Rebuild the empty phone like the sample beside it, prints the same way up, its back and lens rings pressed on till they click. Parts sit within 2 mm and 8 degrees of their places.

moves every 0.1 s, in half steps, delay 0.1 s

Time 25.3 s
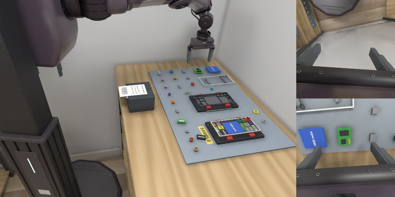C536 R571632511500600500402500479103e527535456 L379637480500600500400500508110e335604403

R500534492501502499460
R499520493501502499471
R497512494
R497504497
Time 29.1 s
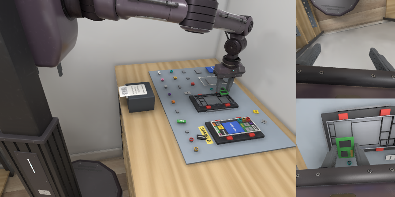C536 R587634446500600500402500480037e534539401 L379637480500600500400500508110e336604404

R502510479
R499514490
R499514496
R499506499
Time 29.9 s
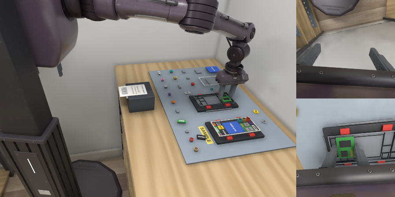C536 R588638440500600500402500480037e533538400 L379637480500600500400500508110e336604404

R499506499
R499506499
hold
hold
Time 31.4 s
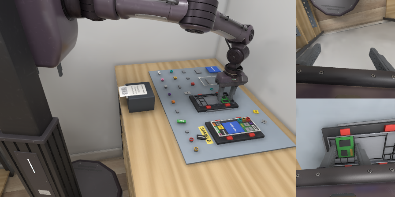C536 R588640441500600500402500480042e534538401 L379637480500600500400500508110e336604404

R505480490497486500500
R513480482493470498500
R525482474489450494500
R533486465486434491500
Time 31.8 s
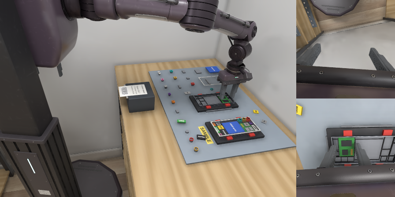C536 R589637439500600498404500473042e534537401 L379637480500600500400500508110e336604404

R536488459485424489500
R539490453485418487500e495496480
R542492454487414482500
R540494455491414481500
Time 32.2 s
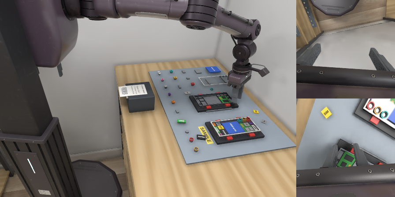C536 R598634430512599490436500423034e533536399 L379637480500600500400500508110e336604404

R540496455494414481500
R540498455497414479500e479480451
R540500455501416477500e477484451
R540502455504416480500e480494461
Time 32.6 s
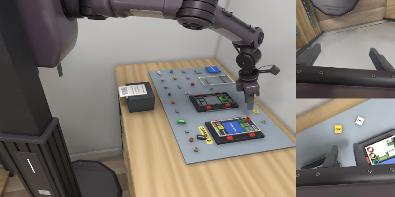C536 R608634421531595499496500400034e529531388 L379637480500600500400500509110e336604404

R539504456506420480500
R536506462509426483500
R527508470508440488500
R519508480506456492500
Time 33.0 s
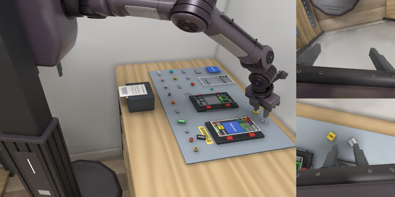C536 R617635411537590524554500416034e527531383 L379637480500600500400500508110e336603404

R510508488506472495500
R505506493504486496500
R500502497501494499500
hold
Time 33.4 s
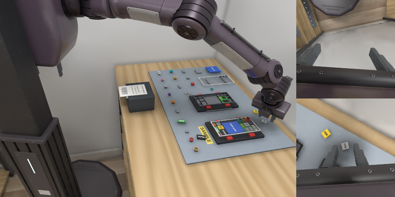C536 R620637408534587536572500431034e528536385 L379637480500600500400500508110e336603403

R497498500
hold
R499498499499506501497
R499500499498530510500
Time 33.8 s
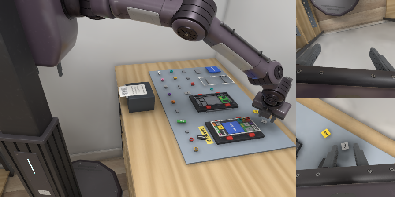C536 R620637408534587537573500432034e528537385 L379637480500600500400500508110e336603403

R499502501496558520500
R499504501495572521500
R499504501494574520500
R500504503494574514500
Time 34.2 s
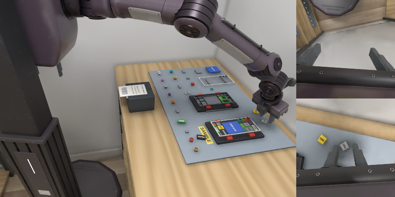C536 R621638408534591522543505410031e529536388 L379637480500600500400500508110e336603403

R500504503494574508500e515518537
R499504499493576504500
R499502499493576501500
R500502500493576495500e521500576
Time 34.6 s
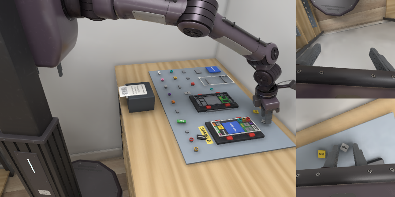C536 R621640408533595498486503401031e532539396 L379637480500600500400500509110e336604404

R501502501492570491500
R499502501495542494500
R497502500
R496502493500504500500
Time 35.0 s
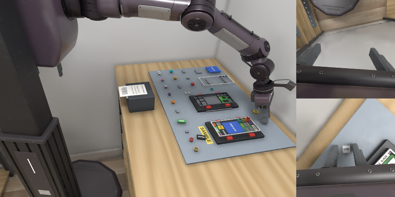C536 R622641410531593479443500418031e536539411 L379637480500600500400500508110e336604404

R497502494
R497504497
R497504497500498500484
R497502500
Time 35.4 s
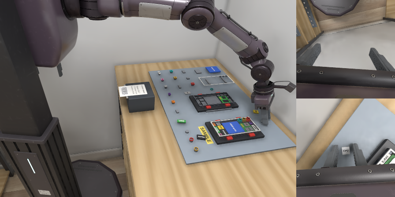C536 R622642408530593478442500419031e536539414 L379637480500600500400500509110e336604404

hold
hold
hold
hold
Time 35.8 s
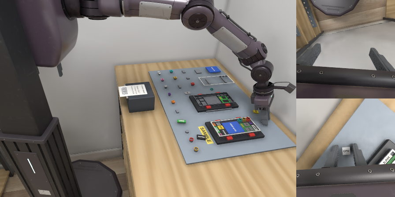C536 R622643409530593478442499418023e536539415 L379637480500600500400500508110e336604404

hold
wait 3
R494494497
hold
R496496498
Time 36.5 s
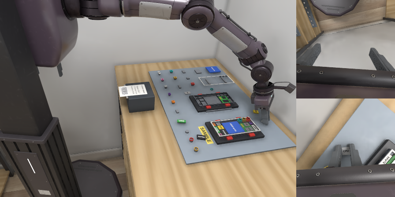C536 R622643409530593478442499418017e536539414 L379637480500600500400500508110e336604404

hold
hold
R496486498
R493478501
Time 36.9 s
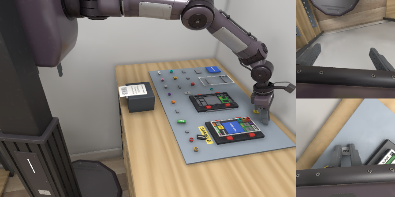C536 R622643408530593478442499418017e536539414 L379637480500600500400500508110e336604404

R481472512501492499500e495484459 Le500502503
R466470528500480500500
R453466549500464500500
R438472571501454499500
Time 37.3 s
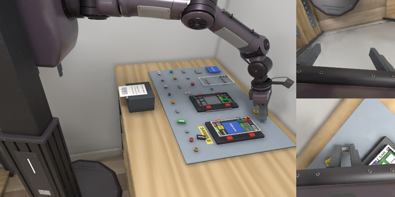C536 R619639411532593480448499415017e535536405 L379637480500600500400500508110e336604404

R427478581501448499500
R423484587501444501500
R426492585501446501500e487488471
R433498575500452500500e491494481
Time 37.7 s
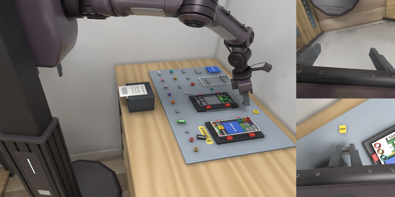C536 R604634428537593494484500401017e530530390 L379637480500600500400500508110e336604404

R445502559500460500500e496500490
R457506542501470501500
R472510526501482501500
R484512515501490501500
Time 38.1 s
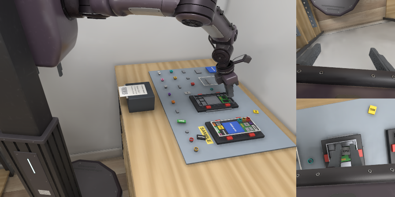C536 R592634442537593505515500401017e529529387 L379637480500600500400500508110e336604404

R491514508
R494514500
R497508497
hold
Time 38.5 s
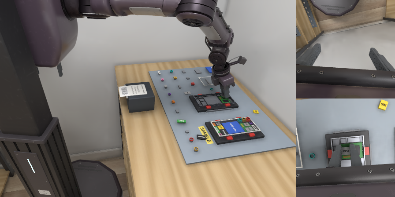C536 R590638444537593507520500402017e529529389 L379637480500600500400500509110e336604404

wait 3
R499498499
R501498499
hold
R499498499
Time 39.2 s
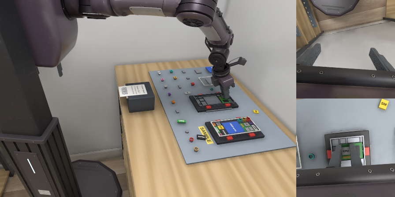C536 R590638444536593507519500402017e530530389 L379637480500600500400500508110e336604404

hold
hold
R499500499
R499502499500500500517
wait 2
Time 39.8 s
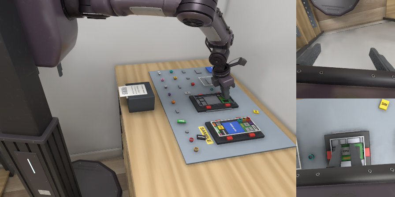C536 R591638444536593507520500402017e530530390 L379637480500600500400500508110e336604404

hold
hold
hold
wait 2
R496490498
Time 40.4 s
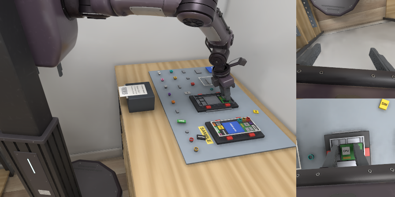C536 R591639444536593507520500402034e530530390 L379637480500600500400500508110e336604404

R494482500500500500510
R481478503500500503500
R463478510497498508500
R440484517495498515500
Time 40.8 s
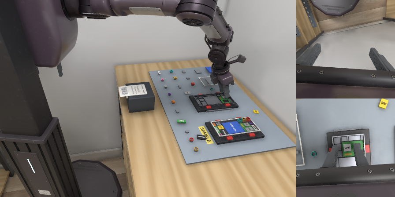C536 R589636445536593507520500402034e529529388 L379637480500600500400500508110e336604404

R421490524496500520500
R408496530496500525500e504510507
R401502531495500527500
R405506530493500525500
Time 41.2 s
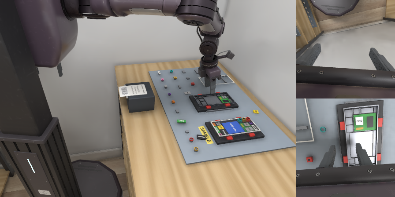C536 R570634451519598504520500402044e529529389 L379637480500600500400500508110e336604404

R414510525495500524500
R431512520496500520500
R447512513498500513500
R464512508500500508500
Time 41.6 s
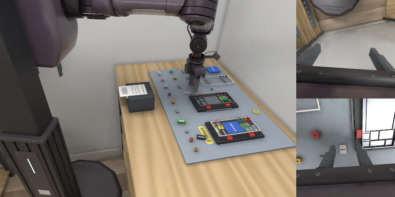C536 R554636457504600500520500402044e532531394 L379637480500600500400500508110e336604404

R480512505500500506500
R491506502
hold
hold
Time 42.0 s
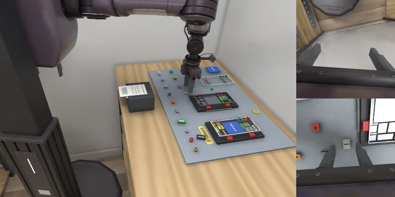C536 R550639458500600500520500402044e533531396 L379637480500600500400500509110e336604404

R499500496500464500497
R499502496500430500500e501502504
R499502499500420500500
R497500500500418500500
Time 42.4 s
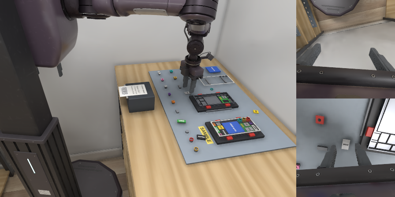C536 R550639457500600500545500411041e533531397 L379637480500600500400500509110e336604404

R497502497500418500500
R497502497500418500500
R497500497500418500500e501500504
R499502499500418500500
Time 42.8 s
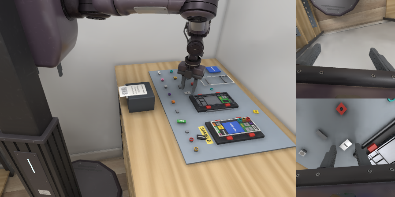C536 R550640457500600500592500461041e533530398 L379637480500600500400500508110e336604404

R500502497500418500500
R497502497500422500500
R497504497500452500500
R499506499500484500500
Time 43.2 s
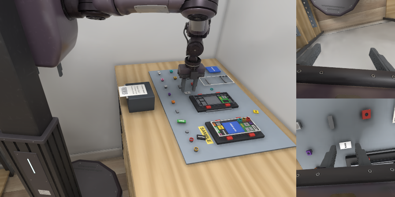C536 R550641457500600499598500518041e533529399 L379637480500600500400500508110e336604404

R499508499
R499510499
R499508499
R499506499501500499484
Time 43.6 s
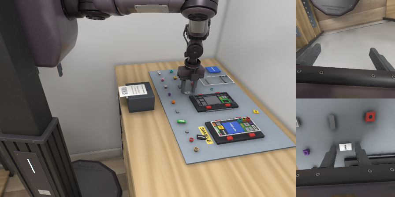C536 R550643457500600499598500521041e533529400 L379637480500600500400500508110e336604404

R499504499
hold
hold
hold
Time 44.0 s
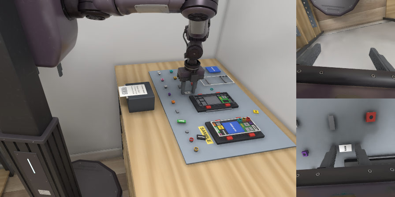C536 R550644457501600500598499521037e534529400 L379637480500600500400500508110e336604404

hold
hold
hold
R497488497500500500497
R499478499500504500500
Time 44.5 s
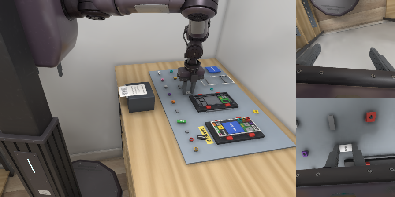C536 R550644457501600500598500521028e534529400 L379637480500600500400500508110e336604404

R504476496500516500500e496502484
R512478492500532500500
R523482487500554500500
R530486483500574500500
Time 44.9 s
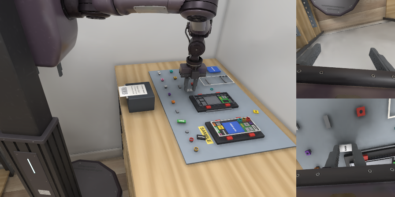C536 R551640457500600500600500508028e533529397 L379637480500600500400500508110e336604404

R535488479500586500500
R536488477500592500500e498506491
R538488479501594499500e496510487
R538488479501594499500e498508491
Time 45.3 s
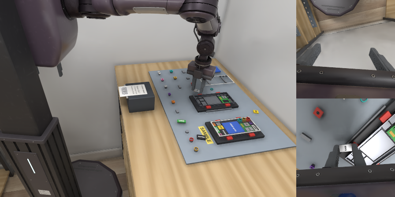C536 R560637452500600500581500441028e532529395 L379637480500600500400500509110e336604404

R538490476500594500500e499508496
R539492480500594500500
R538494479500594500500
R538494479499594499500
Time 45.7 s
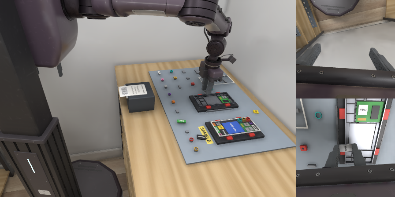C536 R568635448500600500530500405028e532531394 L379637480500600500400500508110e336604404

R539494478499594499500e503514506
R538496479501594499500
R538496479501594499500
R538498476500594500500
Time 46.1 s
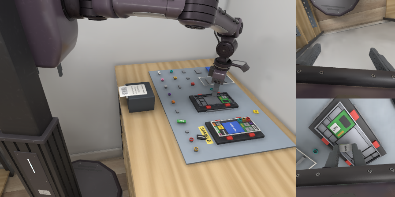C536 R578635443500600500451500413028e532533394 L379637480500600500400500508110e336605404

R536500480500588500500
R532502482500580500500
R525504485499564499500
R497498497500500500500
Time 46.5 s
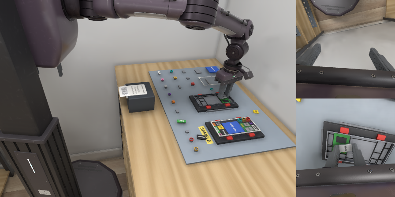C536 R586635439500600500409500459028e533535397 L379637480500600500400500508110e336605404

hold
hold
hold
hold
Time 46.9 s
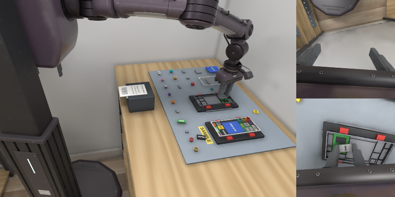C536 R585635439500600500411500454028e533534397 L379637480500600500400500508110e336605404

R500498500500504500500
R509504495500524500500
R517508489501542499500
R516508491500538497500
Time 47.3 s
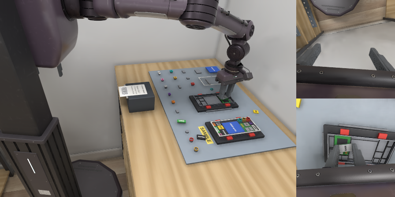C536 R586636439499600500408499461028e533535398 L379637480500600500400500508110e336605404

R509506495500522500500
R501508499500510500500
R497508500
R497504497
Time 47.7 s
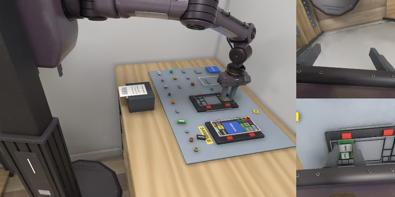C536 R589638438500600500402500480028e534535400 L379637480500600500400500509110e336605404

R497500497
hold
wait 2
R497496497
hold
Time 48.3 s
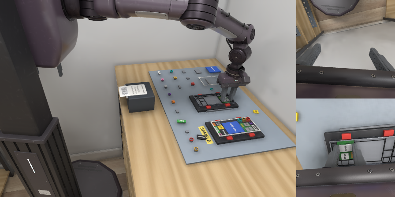C536 R589639438500600500402500479028e534535400 L379637480500600500400500508110e336605404

hold
hold
R497498497
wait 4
R496500498
R496502498500500500512
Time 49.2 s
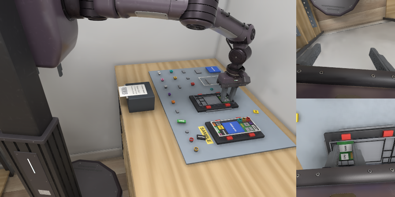C536 R589639438500600500402500480028e534535400 L379637480500600500400500508110e336605404

hold
hold
hold
hold
R499500499
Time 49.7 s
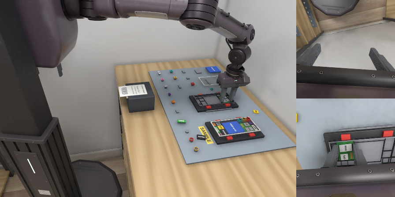C536 R589639438500600500402500480039e534535400 L379637480500600500400500508110e336605404

R499498499
hold
hold
R499490499
R499486499500500500460
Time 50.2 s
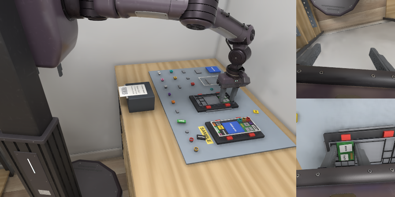C536 R589640438500600500402500479040e534535400 L379637480500600500400500508110e336605404

R501490499
R508494500
R508496500
R504498499
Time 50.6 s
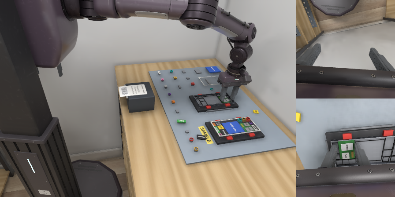C536 R590638438500600500402500480033e534535401 L379637480500600500400500508110e336605404

hold
R499498499
R497502500
R497504500
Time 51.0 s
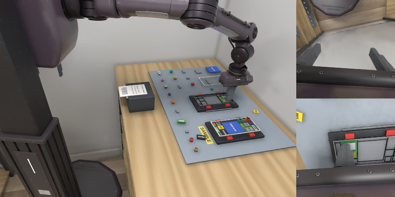C536 R591638438500600500402500479000e534535402 L379637480500600500400500508110e336605404

R497502497
hold
hold
R500500497
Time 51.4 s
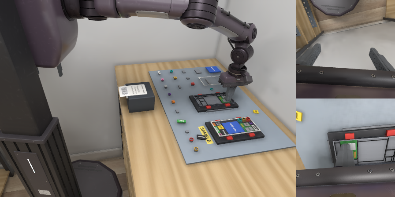C536 R591639438500600500402500479000e534535402 L379637480500600500400500508110e336605404

hold
hold
R500500500
hold
